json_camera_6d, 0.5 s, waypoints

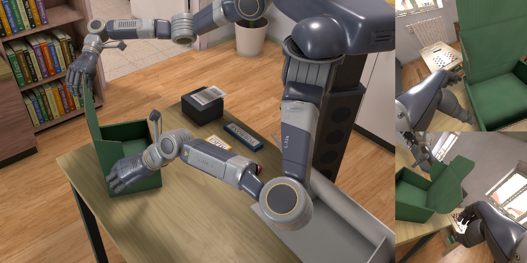R -382 -129 1308, -13 95 28, -19 25 -95, 26, tips 15 26 125, 21 67 125, 4 67 125, -12 68 121, -28 70 109. L -187 121 1086, -12 39 91, 95 -21 21, 92, tips 15 7 125, 21 -100 126, 4 -100 125, -12 -101 122, -27 -97 106. Base. Camera 903, -1 -76 -65
{"right": {"position": [-0.382, -0.129, 1.308], "rotation": [0.974, 0.174, -0.144, -0.185, 0.254, -0.949], "gripper": 0.026, "thumb": [0.015, 0.026, 0.125], "index": [0.021, 0.067, 0.125], "middle": [0.004, 0.067, 0.125], "ring": [-0.012, 0.068, 0.121], "little": [-0.028, 0.070, 0.109]}, "left": {"position": [-0.187, 0.121, 1.086], "rotation": [-0.276, -0.894, 0.352, 0.954, -0.211, 0.212], "gripper": 0.092, "thumb": [0.015, 0.007, 0.125], "index": [0.021, -0.100, 0.126], "middle": [0.004, -0.100, 0.125], "ring": [-0.012, -0.101, 0.122], "little": [-0.027, -0.097, 0.106]}, "base": [0.000, 0.000, 0.000]}

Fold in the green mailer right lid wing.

{"right": {"position": [-0.380, -0.116, 1.293], "rotation": [0.975, 0.175, -0.134, -0.177, 0.261, -0.949], "gripper": 0.026, "thumb": [0.015, 0.026, 0.125], "index": [0.021, 0.068, 0.125], "middle": [0.004, 0.067, 0.125], "ring": [-0.012, 0.068, 0.121], "little": [-0.028, 0.070, 0.109]}, "left": {"position": [-0.183, 0.115, 1.108], "rotation": [-0.276, -0.894, 0.354, 0.954, -0.209, 0.214], "gripper": 0.092, "thumb": [0.015, 0.007, 0.124], "index": [0.021, -0.101, 0.126], "middle": [0.004, -0.100, 0.125], "ring": [-0.012, -0.101, 0.122], "little": [-0.027, -0.098, 0.105]}, "base": [0.000, 0.000, 0.000]}
